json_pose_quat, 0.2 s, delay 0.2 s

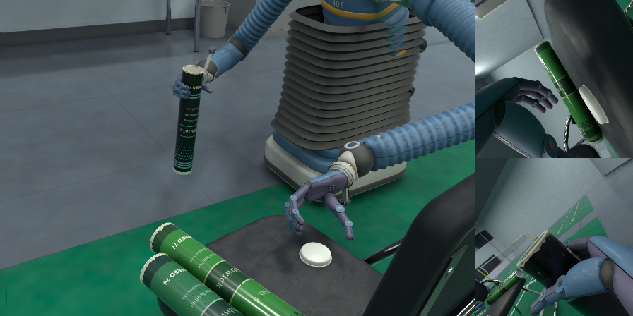R 691 -10 498, 17 98 1, 98 -17 4, 59, tips 10 7 146, 22 84 141, 7 80 143, -9 85 138. L 789 721 471, 51 82 -26, -86 51 -8, 92, tips 15 12 142, 23 -95 142, 6 -95 142, -10 -95 138. Camera 1385 1251 1080, -49 -71 -50, -84 53 7
{"right": {"position": [0.691, -0.010, 0.498], "rotation": [0.445, -0.529, -0.464, -0.554], "gripper": 0.059, "thumb": [0.010, 0.007, 0.146], "index": [0.022, 0.084, 0.141], "middle": [0.007, 0.080, 0.143], "ring": [-0.009, 0.085, 0.138]}, "left": {"position": [0.789, 0.721, 0.471], "rotation": [0.546, -0.413, 0.676, 0.271], "gripper": 0.092, "thumb": [0.015, 0.012, 0.142], "index": [0.023, -0.095, 0.142], "middle": [0.006, -0.095, 0.142], "ring": [-0.010, -0.095, 0.138]}}

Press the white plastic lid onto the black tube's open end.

{"right": {"position": [0.691, -0.010, 0.499], "rotation": [0.445, -0.528, -0.464, -0.554], "gripper": 0.045, "thumb": [0.012, 0.024, 0.146], "index": [0.021, 0.066, 0.139], "middle": [0.006, 0.076, 0.142], "ring": [-0.009, 0.081, 0.138]}, "left": {"position": [0.790, 0.721, 0.469], "rotation": [0.589, -0.386, 0.647, 0.291], "thumb": [0.015, 0.012, 0.141], "ring": [-0.010, -0.096, 0.138]}}
